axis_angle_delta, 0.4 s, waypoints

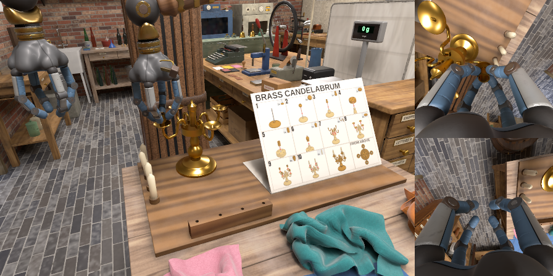R 487 -435 284, 0 0 -100, 81 58 0, 40, tips 0 -30 179, 30 0 179, 0 30 179, -30 0 179. L 537 -154 237, -1 4 -100, 91 -42 -3, 21, tips 0 20 178, 19 -4 178, -5 -21 179, -21 3 178. Base. Camera 1278 -249 515, -86 27 -44, 32 95 -4

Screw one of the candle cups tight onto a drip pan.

right position: 0.0 0.0 0.0; gripper: 4.0; index: 0.0 0.0 0.0; middle: 0.0 0.0 0.0; ring: 0.0 0.0 0.0
left position: 0.1 0.0 0.0; rotation: 0.14 -0.24 -0.96 0.4; gripper: 2.7; thumb: 0.0 0.4 -0.1; index: 0.3 0.0 -0.1; middle: 0.1 -0.3 -0.1; ring: -0.3 -0.1 -0.1
base: 0.0 0.0 0.0
